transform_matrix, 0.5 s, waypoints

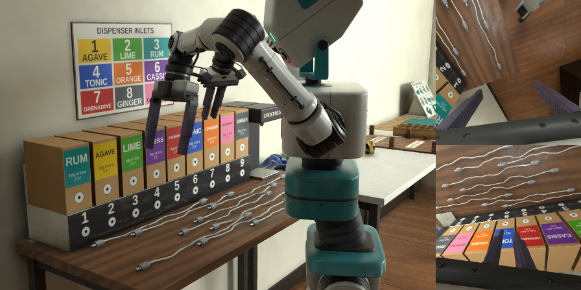R 405 -257 1184, 30 -30 -91, 72 70 0, 24. L 427 201 1172, 14 26 -96, -79 61 5, 128. Base. Camera 65 1465 1451, 17 -96 -21, -98 -18 -1
right matrix: -0.633 0.716 0.296 0.405 0.650 0.698 -0.300 -0.257 -0.422 0.002 -0.907 1.184; gripper: 0.024
left matrix: -0.594 -0.793 0.137 0.427 -0.752 0.607 0.258 0.201 -0.287 0.050 -0.957 1.172; gripper: 0.128
base: 0.000 0.000 0.000

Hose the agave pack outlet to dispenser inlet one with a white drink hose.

right matrix: -0.633 0.716 0.295 0.406 0.649 0.698 -0.303 -0.256 -0.422 0.000 -0.906 1.184
left matrix: -0.594 -0.793 0.138 0.426 -0.752 0.608 0.256 0.204 -0.287 0.048 -0.957 1.172
base: 0.000 0.000 -0.086
